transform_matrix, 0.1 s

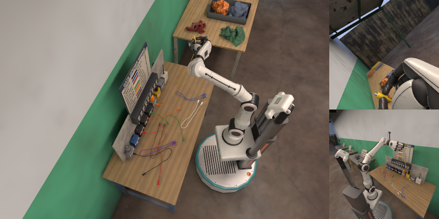R 368 -405 755, 37 -89 -25, -92 -39 0, 0, tips 25 51 155, 26 79 157, 10 64 89, -15 61 79, -31 60 72. Base. Camera 560 721 1819, 2 -50 -87, -100 5 -5
matrix: 0.095 -0.923 0.374 0.368 -0.233 -0.386 -0.893 -0.405 0.968 -0.003 -0.251 0.755; gripper: 0.000; thumb: 0.025 0.051 0.155; index: 0.026 0.079 0.157; middle: 0.010 0.064 0.089; ring: -0.015 0.061 0.079; little: -0.031 0.060 0.072
base: 0.000 0.000 0.000

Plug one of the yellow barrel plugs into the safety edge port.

matrix: 0.095 -0.922 0.374 0.368 -0.233 -0.386 -0.893 -0.406 0.968 -0.003 -0.251 0.755; thumb: 0.026 0.057 0.153; index: 0.027 0.073 0.153; ring: -0.015 0.060 0.079; little: -0.030 0.059 0.073
